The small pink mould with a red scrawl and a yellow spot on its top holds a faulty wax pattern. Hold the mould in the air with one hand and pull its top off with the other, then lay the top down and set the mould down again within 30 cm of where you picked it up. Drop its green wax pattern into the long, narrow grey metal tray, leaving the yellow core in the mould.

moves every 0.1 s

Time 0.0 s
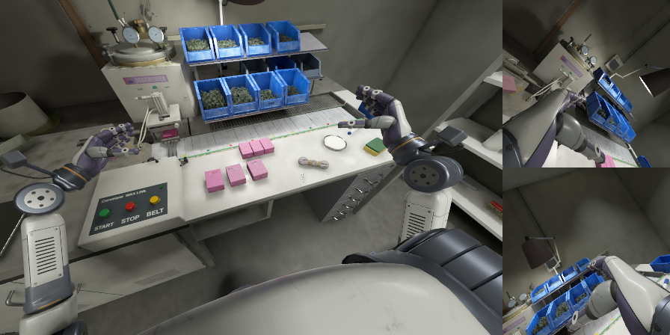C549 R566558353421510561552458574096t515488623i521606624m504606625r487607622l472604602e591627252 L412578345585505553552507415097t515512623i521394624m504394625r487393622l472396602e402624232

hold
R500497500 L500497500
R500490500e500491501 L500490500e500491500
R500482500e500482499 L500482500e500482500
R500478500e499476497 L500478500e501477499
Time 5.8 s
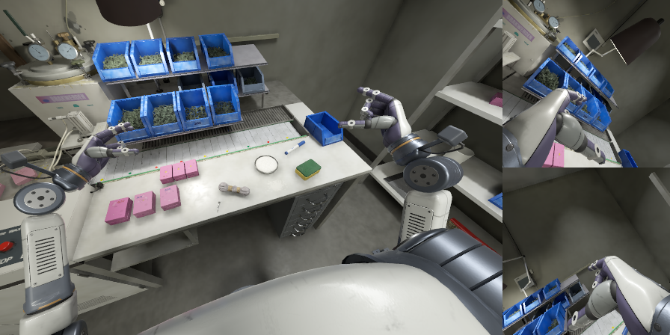C549 R566558353421510561552458574072t515488623i515605624m506544575r490540571l479538564e591627252 L412578345585505553552507415097t515512623i523394624m506394625r490460566l479461560e402624232

Rr501500498l501500498
Rr500500498l501500498
Rr500500498
Rr500500498l500500498
Rr500500498
R497502500500499499500t500501501i500494502l500500499 L500501500499500501500t500495501i500506501m500505500
R491505501499498498500t500508502i500488503m500500499r500501498l500501499 L499504501498501503500
R481511502497495497500t500501500i500496501m500499500r500500499 L499508503497501507500t500495501m500505500
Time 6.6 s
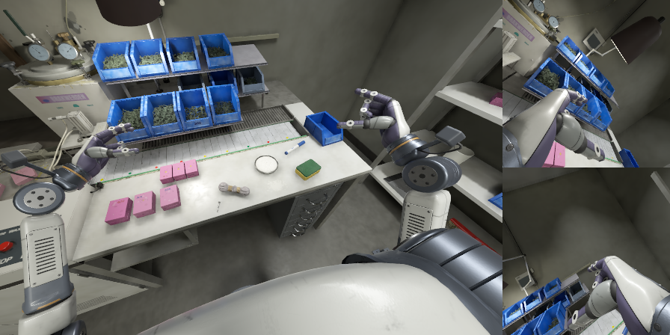C549 R565558353421511560551458575067t515490624i515599626m506544574r490540566l479539560e591627251 L412579346585507553552507415095t515508624i523400625m506398625r490460566l479461560e402624232

R469517504495492495500t500502501i500502500 L498514505494502511500t500495501i500502500m500501500
R460523504494489492500m500500501 L498518506492503515500t500499500i501500500m500502500
R454527505494488491500 L497520507491503517500
R452529505494487490500 L497521508491503518500t500501500
R450529506493487491500 L497521508490503518500
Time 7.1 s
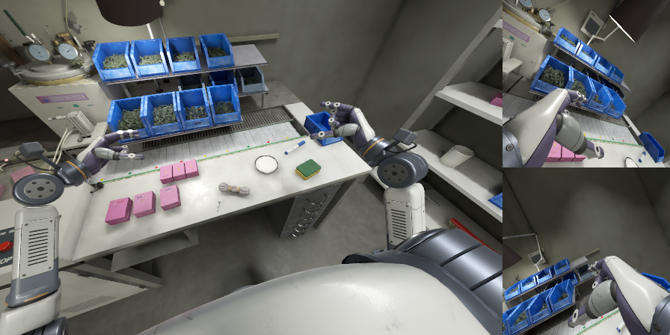C549 R549568354415523547535460585065t515492624i515601625m506544575r490540566l479539559e594626254 L411587348583529548547508412091t515506624i524400625m506400625r490460566l479461560e394618234

R450528506493486490500 L497522508490503518500
R451528505493487491500 L497521508490503518500
R451528505493487491500 L498521508491503518500
R451529505493487491500 L498521507491503518500
R451528506493487490500 L498522507491503518500
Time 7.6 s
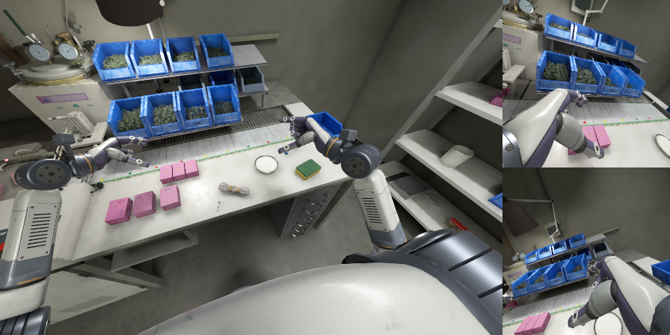C549 R522584356412542521507467594065t515492624i515601625m506544575r490540566l479539559e595624266 L410599352570562535539507408091t515506625i524400625m506401625r490460566l479461560e388611239

R451528506493487490500e489498535 L498522508490503518500
R451528506493487491500e484499536 L499522509490503518500
R450528506493487491500 L499522508491503518500
R449529506494487491500 L499522508491503518500
R449528506494487491500 L499522509491503518500
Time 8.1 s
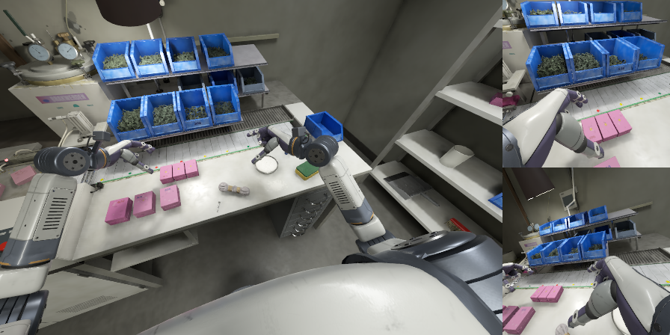C549 R499598357418557497482479596065t515492624i515601625m506544575r490540566l479539559e587623283 L408611355550584520533503406091t515506625i524400625m506401625r490460566l479461560e386606246

R449529505493487491500 L500525511492503515500
R450529506493487490500 L502530513494502511500
R450528506493487490500 L503530513497501507500
R451527506494488491500 L503524511
R457524504495490493500 L502515507500500501500
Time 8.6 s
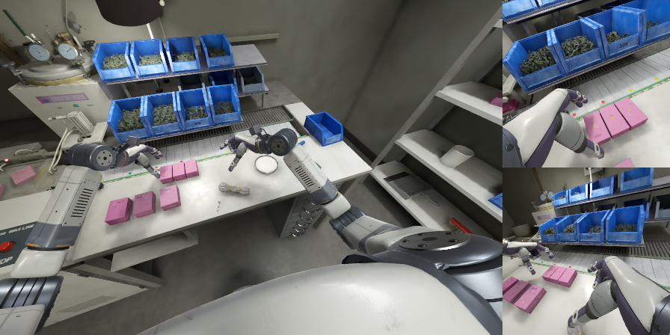C549 R475612359431567473459494591065t515492624i515601625m506544575r490540566l479539559e572621299 L408624360535593511530500405091t515506625i524400625m506401625r490460566l479461560e389605253

R468518502496492494500 L501508503
R481510502498495496500 L500502501
R492504501
hold
hold
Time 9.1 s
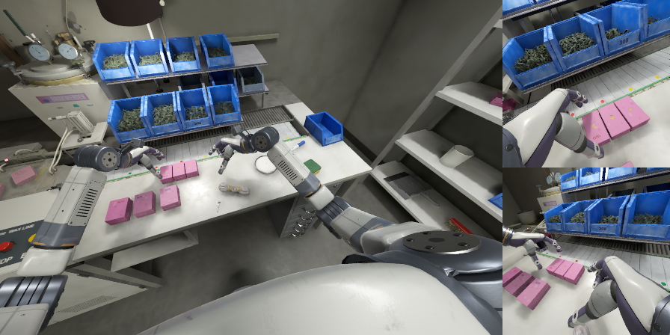C549 R466618360437570466452500588065t515492624i515601625m506544575r490540566l479539559e565619305 L408626361536593511530500405091t515506625i524400625m506401625r490460566l479461560e389606253

L503504501500499500500
L506508501500498500500
L509514501
L507516501500498500500
L505519501
